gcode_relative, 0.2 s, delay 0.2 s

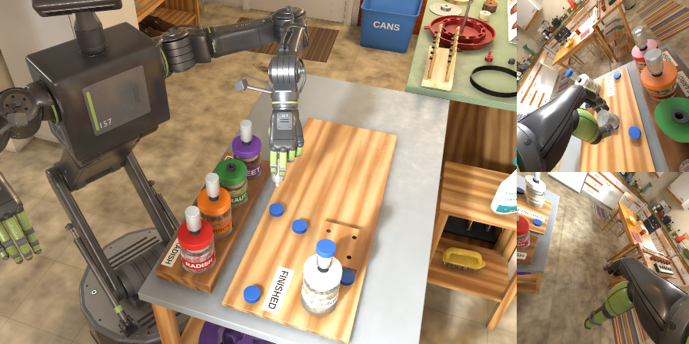R 359 -351 281, 0 0 -100, 100 0 0, 96, tips 15 -12 123, 21 106 124, 4 106 125, -13 107 122, -28 104 102. L 468 202 194, 1 1 -100, -75 66 0, 25, tips 15 -26 124, 24 -66 125, 6 -66 125, -10 -42 57, -22 -42 51. Base. Camera 1112 -414 991, -56 48 -68, 65 76 0

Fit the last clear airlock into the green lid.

T1 G91 G1 X-0.4 Y0.1 Z0.1
T2 G91 G1 X-37.1 Y-15.3 Z17.8 A0.4 B-0.1 C-6.2 S10.2
